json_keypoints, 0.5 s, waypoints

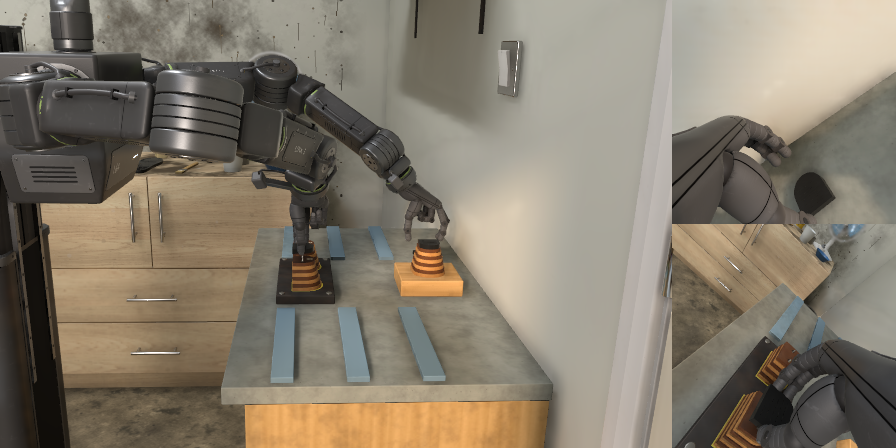R 430 -47 92, 0 0 -100, 0 100 0, 31, tips 13 15 105, 20 59 105, 5 59 105, -9 35 47, -18 35 43. L 685 160 45, -1 0 -100, -99 -17 1, 55, tips 13 -5 105, 20 -73 106, 5 -73 106, -8 -34 56, -18 -33 50. Base. Camera 439 -1103 423, 5 96 -27, 100 -4 2
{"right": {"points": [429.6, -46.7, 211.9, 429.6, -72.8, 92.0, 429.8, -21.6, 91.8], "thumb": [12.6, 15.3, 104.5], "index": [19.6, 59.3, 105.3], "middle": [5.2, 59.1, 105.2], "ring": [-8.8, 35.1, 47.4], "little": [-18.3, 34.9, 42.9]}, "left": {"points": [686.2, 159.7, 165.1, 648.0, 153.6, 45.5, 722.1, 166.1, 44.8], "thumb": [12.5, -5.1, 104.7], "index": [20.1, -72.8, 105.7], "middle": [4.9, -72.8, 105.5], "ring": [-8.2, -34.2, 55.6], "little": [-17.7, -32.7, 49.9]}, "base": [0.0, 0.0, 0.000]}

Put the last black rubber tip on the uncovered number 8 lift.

{"right": {"points": [429.1, -46.4, 210.0, 428.9, -64.9, 90.0, 429.0, -28.8, 89.9], "thumb": [13.7, 28.0, 102.2], "index": [19.0, 53.3, 104.2], "middle": [5.0, 52.4, 103.3], "ring": [-9.0, 35.3, 47.3], "little": [-18.0, 35.0, 42.7]}, "left": {"points": [688.1, 160.0, 161.7, 650.8, 153.7, 41.8, 725.0, 166.4, 41.7], "thumb": [12.6, -5.2, 104.7], "index": [20.1, -72.6, 105.6], "middle": [4.9, -72.7, 105.2], "ring": [-8.3, -34.2, 55.6], "little": [-17.9, -33.2, 49.5]}, "base": [-0.1, -0.1, 0.000]}
